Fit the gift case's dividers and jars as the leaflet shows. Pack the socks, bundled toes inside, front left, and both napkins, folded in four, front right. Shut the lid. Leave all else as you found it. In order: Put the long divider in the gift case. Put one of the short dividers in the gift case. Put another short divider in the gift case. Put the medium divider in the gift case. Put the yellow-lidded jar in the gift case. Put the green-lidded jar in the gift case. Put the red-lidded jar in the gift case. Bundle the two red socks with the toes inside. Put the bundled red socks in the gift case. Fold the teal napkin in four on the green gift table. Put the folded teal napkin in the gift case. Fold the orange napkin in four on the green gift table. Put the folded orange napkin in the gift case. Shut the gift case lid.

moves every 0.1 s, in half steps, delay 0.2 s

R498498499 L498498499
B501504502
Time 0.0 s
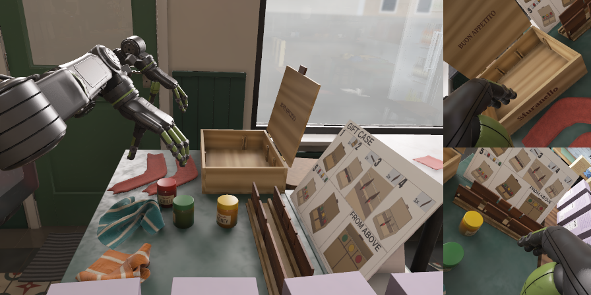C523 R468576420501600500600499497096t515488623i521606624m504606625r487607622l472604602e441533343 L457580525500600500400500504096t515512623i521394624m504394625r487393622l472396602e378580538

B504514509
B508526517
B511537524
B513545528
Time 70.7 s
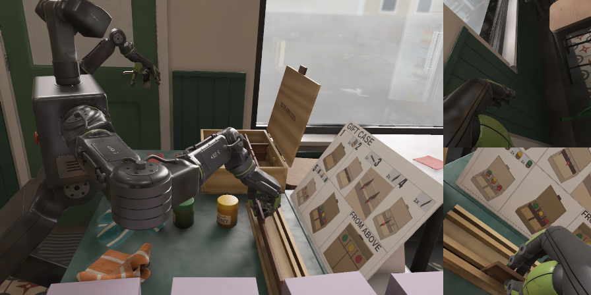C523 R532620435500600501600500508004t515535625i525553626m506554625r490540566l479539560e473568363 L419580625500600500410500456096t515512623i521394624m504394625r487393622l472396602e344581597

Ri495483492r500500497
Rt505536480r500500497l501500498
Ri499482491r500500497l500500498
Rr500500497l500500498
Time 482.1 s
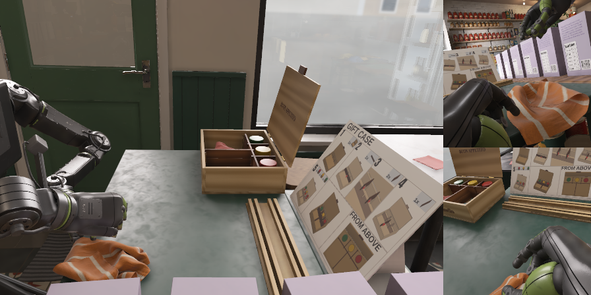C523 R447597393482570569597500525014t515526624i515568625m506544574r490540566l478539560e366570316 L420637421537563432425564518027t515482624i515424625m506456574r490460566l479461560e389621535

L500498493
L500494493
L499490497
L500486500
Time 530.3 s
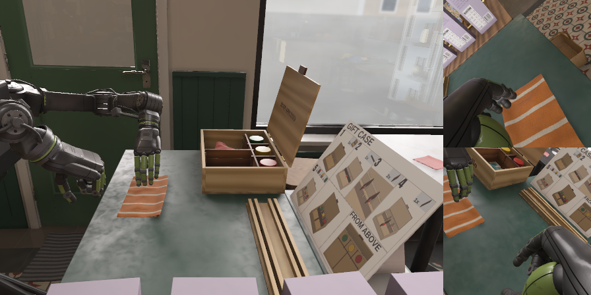C523 R434591400491598515587500549019t515523624i515571626m506544574r490541566l478539559e372553319 L446619477500600498492502600096t515512623i521394624m504401625r487401623l471406607e395586554

L497500501t500489502i500510502m500511500r500510500l501503502
L497502501500502500500
L497508501t500493501i500508501m500504500r500505500l500504502
L497516498500502500500i500502500m500499500r500502500l500503502
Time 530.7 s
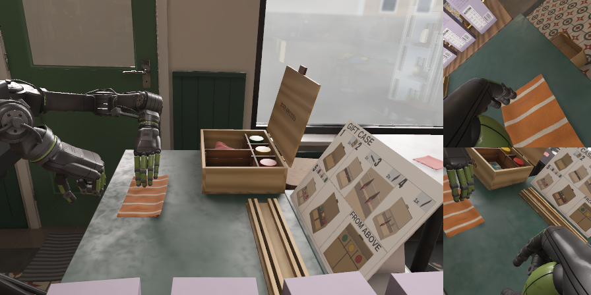C523 R434591400491598515587500549019t515523624i515571626m506544574r490541566l478539559e372553319 L446619477500600498492502600096t515509624i521397625m504397626r488397622l472398604e395586554

L497520498501504498500t500497500i500501500m500501500l500503502
L496524499t500499500i500501500m500503500l500502501
L497526501t500496500i500502500m500501500
L497526501t500502500i500499500
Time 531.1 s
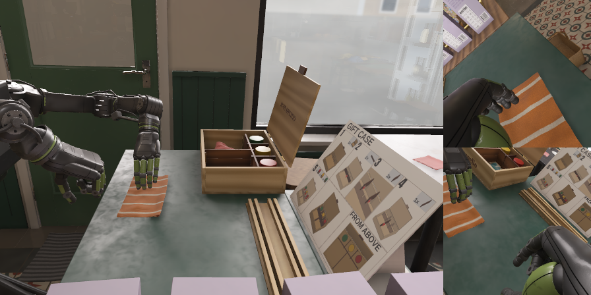C523 R434591400491598515587500549019t515523624i515571626m506544574r490541566l478539559e372553319 L445622477500600499495501600083t515501625i521404626m504403625r488404622l472403606e395587554

L499522502t500495500i500502500m500502500
L499522502t500501500i500499500m499500500
L499518502t500494500i500503500m500502500
L497510501t500503500i501500500m500500499
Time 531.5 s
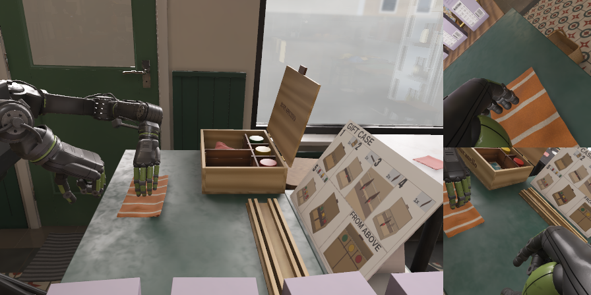C523 R434591400491598515587500549019t515523624i515571626m506544574r490541566l478539559e372553319 L445628476500600499495501600080t515500625i521405626m504405625r488405622l472404607e394590554

L497504501m501500500e503494499
Lt500504499i500499500m500499500
L499498502
hold
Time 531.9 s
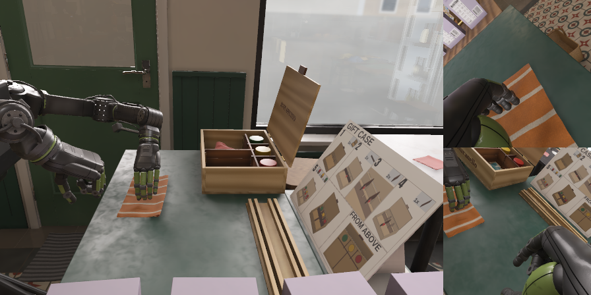C523 R434591400491598515587500549019t515523624i515571626m506544574r490541566l478539559e372553319 L445631476500600499495501600079t515500625i521406626m504406625r488405622l472404607e394591554

hold
L499500502
L497504501
L497506501
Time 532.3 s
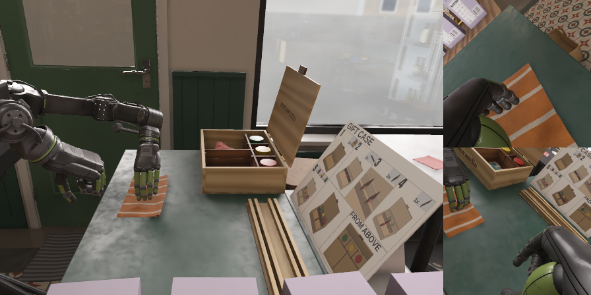C523 R434591400491598515587500549019t515523624i515571626m506544574r490541566l478539559e372553319 L445631476500600499495501600080t515501624i521406626m504405625r488405622l472404607e394591554

L499506502
L499506502
L498508499
L498508499
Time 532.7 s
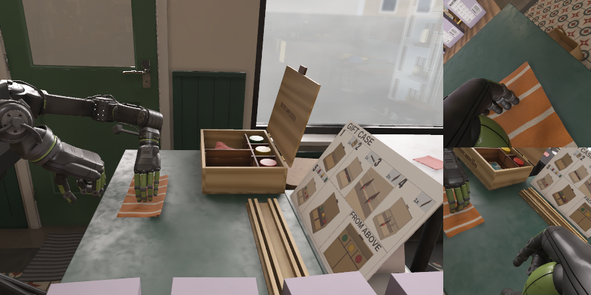C523 R434591400491598515587500549019t515523624i515571626m506544574r490541566l478539559e372553319 L445633477500600499495501600080t515501624i521406626m504405625r488405622l472404607e394591554

L497506501
L499508502
Lt500498501
L498508503
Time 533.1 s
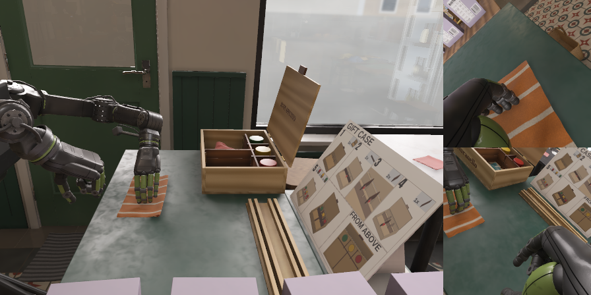C523 R434591400491598515587500549019t515523624i515571626m506544574r490541566l478539559e372553319 L445634476501600498495502600081t515502624i521406626m504406625r488405622l472404607e394592554

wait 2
Lt500498500
Li500499500m500501501r500504500l500503501
Lt500494500i500502500m500502500r500506500l500505502
Lt500490501i500505500m500504500
Lt500485501i500507500m500505500r500503500l500503501
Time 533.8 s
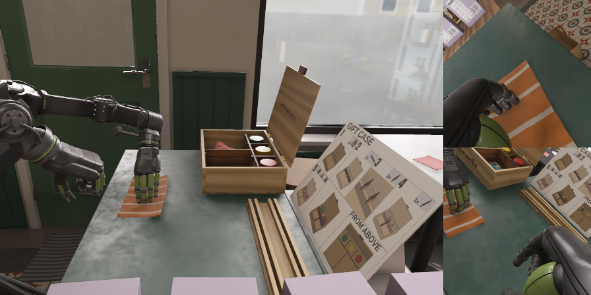C523 R434591400491598515587500549019t515523624i515571626m506544574r490541566l478539559e372553319 L445634476501600499495501600081t515502624i521406626m504406625r488407622l472406607e394592554

Lt501481500i500508500m500506500r500503500l500503501
L497508501t501481500i500508500m500506500r500503500l500503501
Lt501483499i500508500m500506500r500505500l500504500
Lt501484499i500509500m500508500r500508500l500507500
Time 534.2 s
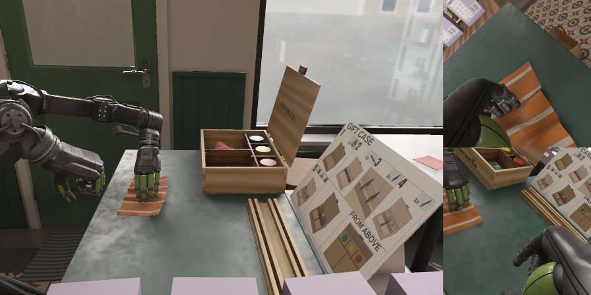C523 R434591400491598515587500549019t515523624i515571626m506544574r490541566l478539559e372553319 L445634477501600499495501600064t515492625i521414626m504412625r488412622l472411609e394592554

L497508501t501485498i500509499m500509500r500509500l500508500
L497506501t501487498i500510499m500509500r500509500l500508500
Lt501489498i500510499m500509499r500509500l500509500
L498506503t501492498i500509499m500508499r500508500l500508500
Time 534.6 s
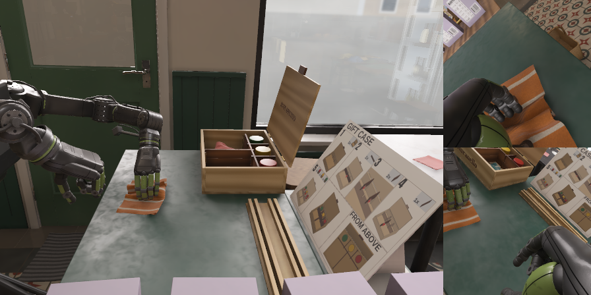C523 R434591400491598515587500549019t515523624i515571626m506544574r490541566l478539559e372553319 L445634476501600499495501600037t515475623i521424625m504422625r488422622l472420609e394592554

L498508503t500493498i500508499m500507499r500507500l500507500
Lt500494499i500507499m500506500r500506500l500506500
Li500506499m500505500
Lt500496500i500505500m500504500r500504500l500504500
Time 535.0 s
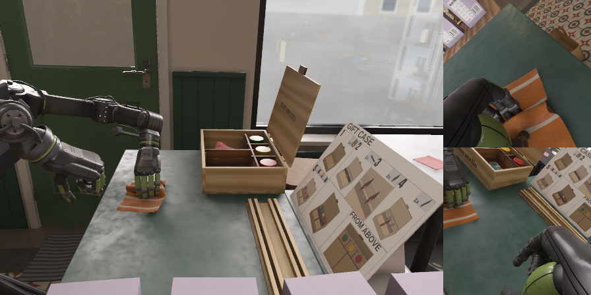C523 R434591400491598515587500549019t515523624i515571626m506544574r490541566l478539559e372553319 L445634476500600498495502600017t516464621i521433624m504432624r488432622l472430609e394592554

Lt500496499i500505500m500504500r500504500l501504500
L497508505t500496499i500504500m500504500r500504500l501504500
Lt500496499i500504499m500504500r500504500l500504500
Lt500496499i500504499m500503500r500503500
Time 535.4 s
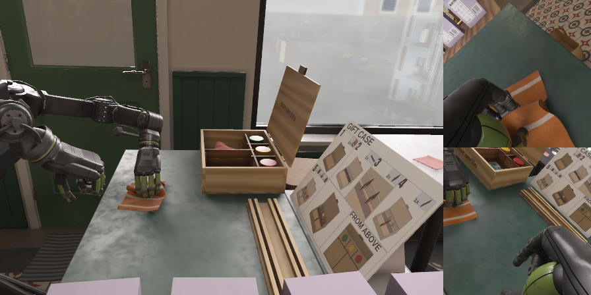C523 R434591400491598515587500549019t515523624i515571626m506544574r490541566l478539559e372553319 L445634476501600498495502600007t516460621i521439624m504437624r488437622l472435609e394592554

Lt500495499m500503500l500502500
Li500504500r500502500l500502500
Li500504500m500502500
Lt500494498i500505499m500502500r500502500l500502500
Li500505499m500503500r500502500
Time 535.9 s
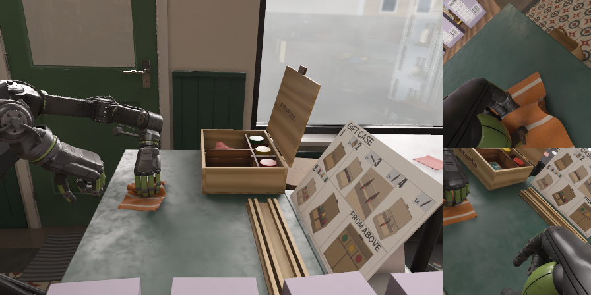C523 R434591400491598515587500549019t515523624i515571626m506544574r490541566l478539559e372553319 L445634476501600498495502600003t516459621i521441624m504441624r488442622l472440609e394592554

Ll500502500
Lt500493498i500506499r500502500
L498508503
Lt501492497m500503499l500501500
L497508505i499506498r500501500l500502500
Lt500491497
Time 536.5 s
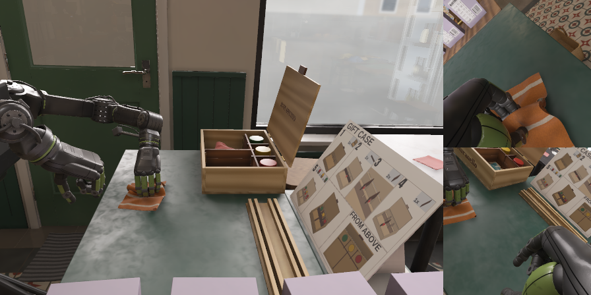C523 R434591400491598515587500549019t515523624i515571626m506544574r490541566l478539559e372553319 L445634476501600498495502600002t516459622i521442624m504442624r488444622l472442609e394592554

hold
hold
Li500507498m500503499r500501500
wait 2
L498504503
L498500503
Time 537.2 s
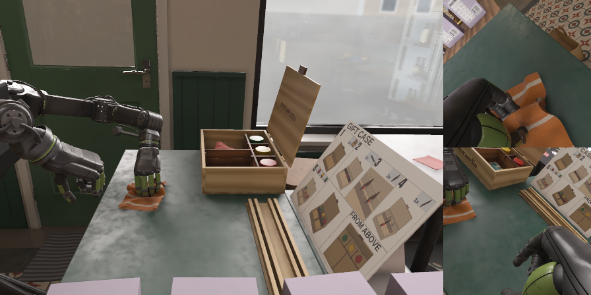C523 R434591400491598515587500549019t515523624i515571626m506544574r490541566l478539559e372553319 L445634476501600498495502600001t516459622i521442624m504443624r488446622l472444609e394592554

L498490503
L499480502t501491497m500503499
L497472501
L497470501t501491497i500507498r500501500l501501500
L499468502m500504499
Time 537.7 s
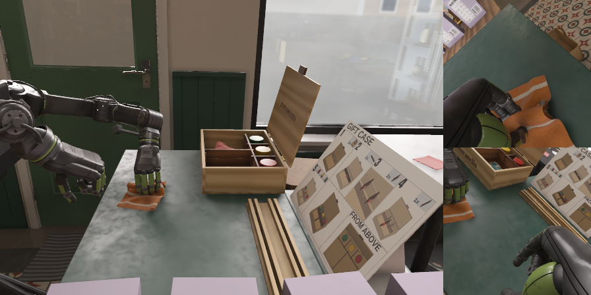C523 R434591400491598515587500549019t515523624i515571626m506544574r490541566l478539559e372553319 L445632477500600499495501600000t516458622i521443624m504443624r488446622l472444609e394591554

L500468500502498501500t501490497
L500470500506496502500i499508498r500501500l500501500
L500470500509494501500
L502470501509492501500t501489496i499509497m501505498r500502500l500501500
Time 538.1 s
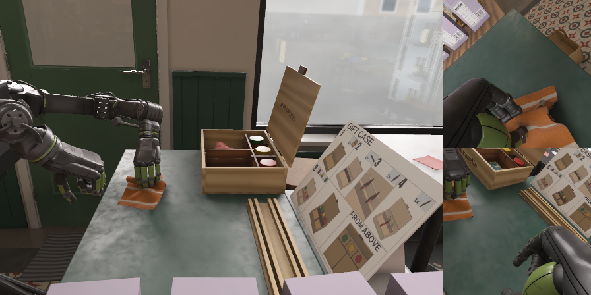C523 R434591400491598515587500549019t515523624i515571626m506544574r490541566l478539559e372553319 L445626476500600499494501600000t516459622i521443625m504444625r488447622l473445609e395589554

L503470502509490501500l500501500
L503470502509488501500l500501500
L503470502509486501500
L503470502506484502500
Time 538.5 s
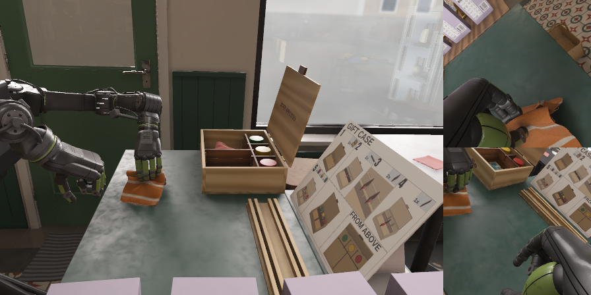C523 R434591400491598515587500549019t515523624i515571626m506544574r490541566l478539559e372553319 L446619477499600506488494599000t516459623i521443625m504444625r488449622l473446609e397584553

L505470503506480502500
L508470503506476502500
L506472502506474502500
L505474503506474502500e503474499
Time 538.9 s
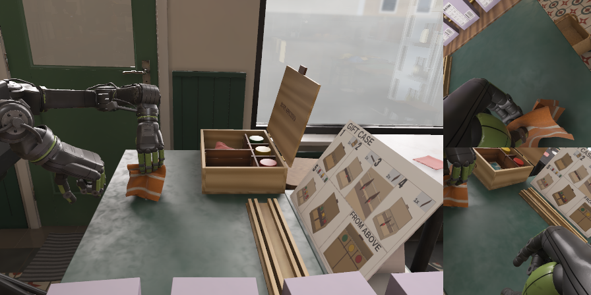C523 R434591400491598515587500549019t515523624i515571626m506544574r490541566l478539559e372553319 L447613477496599511476488596000t516459623i521443625m504444625r488449622l472447609e399580552

L505476503506474502500e503474499
L505482503504480501500
L503488502502488501500
L501492503502494501500
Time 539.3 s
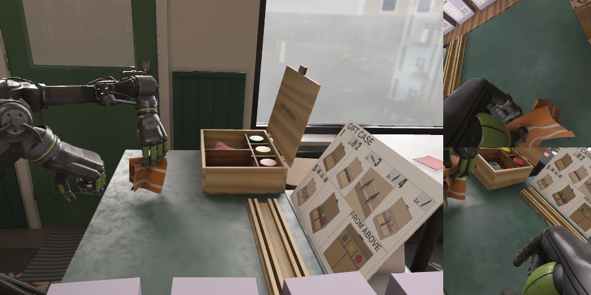C523 R434591400491598515587500549019t515523624i515571626m506544574r490541566l478539559e372553319 L449608478492599515457483589000t516459623i521443625m504444625r488449622l472447609e400574551

hold
hold
hold
hold
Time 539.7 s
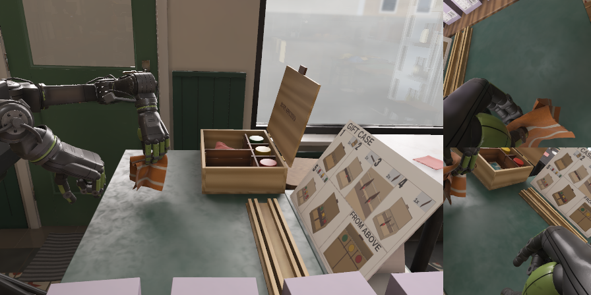C523 R434591400491598515587500549019t515523624i515571626m506544574r490541566l478539559e372553319 L449606478490598516452482586000t516459623i521443625m504444625r488449622l472447609e401573550

hold
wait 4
L496498502500502500500
L495498504502506501500
L496500507505510503500
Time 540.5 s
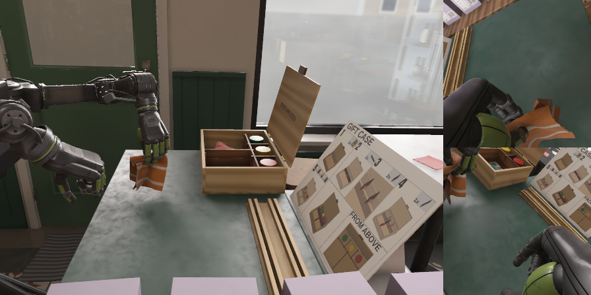C523 R434591400491598515587500549019t515523624i515571626m506544574r490541566l478539559e372553319 L449606478491598516452482586000t516459623i521443625m504444625r488449622l472447609e401573550

L495500508509514504500
L492502509511516505500
L490504508511518505500
L491506506511518505500
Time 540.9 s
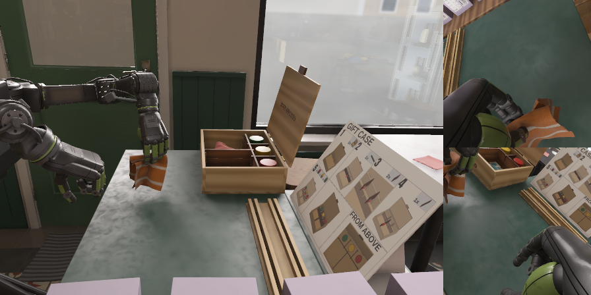C523 R434591400491598515587500549019t515523624i515571626m506544574r490541566l478539559e372553319 L449607479490598519458478588000t516459623i521443625m504444625r488449622l472447609e401572549

L491506506514516504500
L492508505514516504500
L493508503514516504500
L492508502517514504500
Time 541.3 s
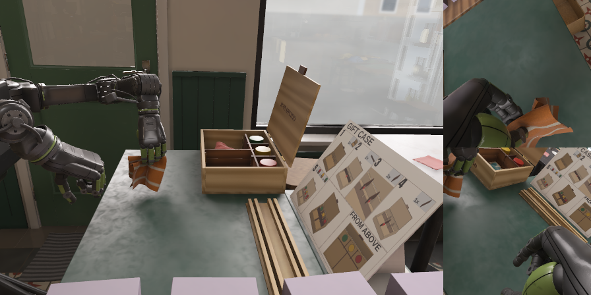C523 R434591400491598515587500549019t515523624i515571626m506544574r490541566l478539559e372553319 L447608481490595531472467590000t516459623i521443625m504444625r488449622l472447609e403571547

L493510500517514504500
L492514497517514504500
L492516497518514502500
L492518495519514500500
